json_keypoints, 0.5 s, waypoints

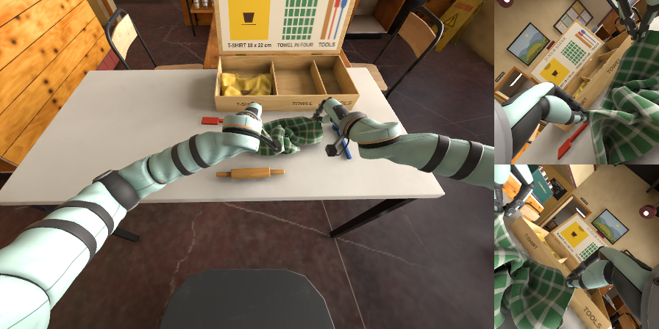R 593 -208 888, 53 17 -83, 79 25 56, 0, tips 13 33 106, 16 40 105, 4 39 106. L 576 -26 875, 38 -6 -92, -91 14 -38, 0, tips 12 -33 106, 17 -44 106, 3 -42 107. Base. Head 0 46. Camera 180 -1 1281, 53 0 -85, 0 -100 0
{"right": {"points": [529.2, -228.4, 986.9, 585.5, -210.2, 882.0, 601.3, -205.1, 893.3], "thumb": [12.5, 32.9, 105.9], "index": [16.3, 39.8, 104.6], "middle": [3.6, 39.1, 106.3]}, "left": {"points": [531.2, -18.5, 986.0, 567.2, -24.6, 871.3, 585.5, -27.4, 878.9], "thumb": [12.5, -32.9, 105.9], "index": [16.8, -43.6, 105.8], "middle": [3.3, -42.1, 106.7]}, "base": [0.0, 0.0, 0.000], "head": [-0.001, 0.800]}

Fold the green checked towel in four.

{"right": {"points": [527.8, -229.4, 996.2, 584.4, -211.8, 891.3, 600.2, -206.9, 902.6], "thumb": [14.2, 52.3, 99.1], "index": [16.3, 28.8, 100.1], "middle": [4.1, 32.5, 102.9]}, "left": {"points": [531.5, 0.5, 999.5, 573.5, -7.2, 887.0, 591.2, -10.7, 895.6], "thumb": [14.3, -52.5, 98.9], "index": [16.5, -33.6, 101.8], "middle": [3.8, -35.1, 103.0]}, "base": [-0.1, 0.0, 0.000]}
